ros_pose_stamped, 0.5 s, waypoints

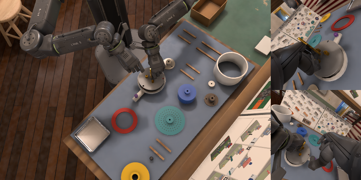R 542 -78 1039, 3 19 -98, 97 21 7, 30, tips 13 10 91, 13 68 92, 5 37 62, -9 34 55, -18 33 50. L 561 -10 920, 12 -3 -99, -98 18 -12, 0, tips 15 -30 89, 17 -42 90, 6 -38 54, -9 -36 48, -18 -35 44. Base. Camera 983 -206 1904, -37 8 -92, 45 89 -11
right_pose: {position: {x: 0.5421, y: -0.0784, z: 1.0395}, orientation: {x: -0.621, y: -0.777, z: -0.085, w: 0.049}}
right_gripper: {position: 0.0297}
right_thumb: {thumb_x: 0.0131, thumb_y: 0.0101, thumb_z: 0.0907}
right_index: {index_x: 0.0128, index_y: 0.0683, index_z: 0.0916}
right_middle: {middle_x: 0.0054, middle_y: 0.0365, middle_z: 0.0622}
right_ring: {ring_x: -0.0086, ring_y: 0.0343, ring_z: 0.0550}
right_little: {little_x: -0.0178, little_y: 0.0327, little_z: 0.0497}
left_pose: {position: {x: 0.5613, y: -0.0105, z: 0.9200}, orientation: {x: -0.638, y: 0.768, z: -0.048, w: 0.035}}
left_gripper: {position: 0.0000}
left_thumb: {thumb_x: 0.0147, thumb_y: -0.0297, thumb_z: 0.0886}
left_index: {index_x: 0.0174, index_y: -0.0422, index_z: 0.0900}
left_middle: {middle_x: 0.0056, middle_y: -0.0376, middle_z: 0.0538}
left_ring: {ring_x: -0.0088, ring_y: -0.0361, ring_z: 0.0477}
left_little: {little_x: -0.0184, little_y: -0.0351, little_z: 0.0436}
base: {forward: 0.0000, left: 0.0000, turn_left: 0.000}

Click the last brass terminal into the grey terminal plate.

right_pose: {position: {x: 0.5438, y: -0.0793, z: 1.0394}, orientation: {x: -0.621, y: -0.777, z: -0.085, w: 0.049}}
right_gripper: {position: 0.0298}
right_thumb: {thumb_x: 0.0130, thumb_y: 0.0099, thumb_z: 0.0904}
right_index: {index_x: 0.0130, index_y: 0.0682, index_z: 0.0908}
right_middle: {middle_x: 0.0047, middle_y: 0.0365, middle_z: 0.0617}
right_ring: {ring_x: -0.0087, ring_y: 0.0341, ring_z: 0.0543}
right_little: {little_x: -0.0175, little_y: 0.0328, little_z: 0.0498}
left_pose: {position: {x: 0.5623, y: -0.0104, z: 0.9236}, orientation: {x: -0.636, y: 0.769, z: -0.045, w: 0.036}}
left_thumb: {thumb_x: 0.0151, thumb_y: -0.0365, thumb_z: 0.0876}
left_index: {index_x: 0.0172, index_y: -0.0353, index_z: 0.0875}
left_middle: {middle_x: 0.0056, middle_y: -0.0376, middle_z: 0.0531}
left_ring: {ring_x: -0.0088, ring_y: -0.0358, ring_z: 0.0477}
left_little: {little_x: -0.0184, little_y: -0.0350, little_z: 0.0427}
base: {forward: 0.0002, left: -0.0002, turn_left: 0.000}
